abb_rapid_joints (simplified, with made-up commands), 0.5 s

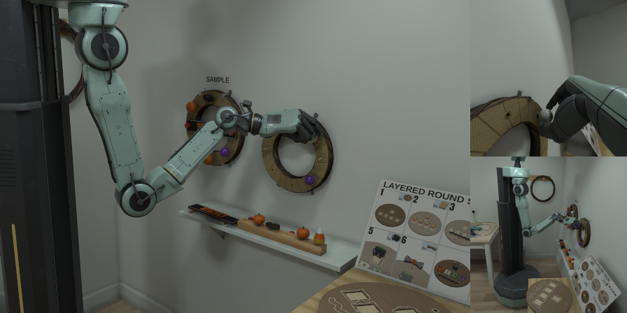R joints -30 5 127 -34 -56 67, 635 224 330, 72 44 -55, 70 -52 50, 20, tips 20 29 148, 20 82 150, 8 54 76, -14 52 68. Torso joints 553. Camera 500 -1134 566, -7 97 -22, 100 7 1
MoveAbsJ [-29.7,4.6,127.5,-33.6,-55.9,67.2], v10, fine, tool0;
g_MoveTo 19.6;
Set_thumb [19.8,29.5,148.0];
Set_index [20.2,82.3,149.5];
Set_middle [8.2,53.9,76.0];
Set_ring [-13.8,52.2,67.6];
Set_torso [552.5];

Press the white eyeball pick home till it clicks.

MoveAbsJ [-29.0,3.4,129.1,-32.8,-55.9,66.5], v30, fine, tool0;
g_MoveTo 22.1;
Set_thumb [19.8,27.4,148.2];
Set_index [20.2,84.4,149.6];
Set_middle [8.2,53.2,85.2];
Set_ring [-13.7,48.5,78.6];
